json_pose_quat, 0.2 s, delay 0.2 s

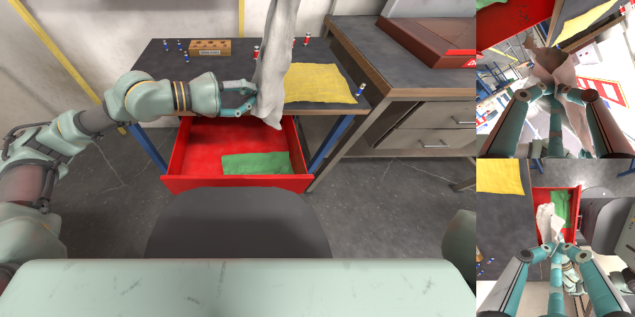R 457 -84 1146, 0 0 -100, -87 50 0, 0, tips 0 -9 148, 5 5 149, -5 5 148. L 467 -39 936, 33 -92 -21, 94 34 0, 6, tips 0 10 147, 9 -5 147, -11 -6 146. Base. Head 0 55. Camera 105 -8 1185, 56 0 -83, 0 -100 -1
{"right": {"position": [0.457, -0.084, 1.146], "rotation": [0.002, 0.500, -0.866, 0.000], "gripper": 0.000, "thumb": [0.000, -0.009, 0.148], "index": [0.005, 0.005, 0.149], "middle": [-0.005, 0.005, 0.148]}, "left": {"position": [0.467, -0.039, 0.936], "rotation": [0.516, 0.447, 0.635, -0.362], "gripper": 0.006, "thumb": [0.000, 0.010, 0.147], "index": [0.009, -0.005, 0.147], "middle": [-0.011, -0.006, 0.146]}, "base": [0.000, 0.000, 0.000], "head": [-0.002, 0.961]}

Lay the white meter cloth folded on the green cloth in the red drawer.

{"right": {"gripper": 0.016, "thumb": [0.000, 0.011, 0.138], "index": [-0.017, -0.009, 0.132], "middle": [0.016, -0.009, 0.132]}, "left": {"gripper": 0.000, "thumb": [0.000, 0.002, 0.146], "index": [0.002, -0.001, 0.147], "middle": [-0.005, -0.003, 0.147]}}
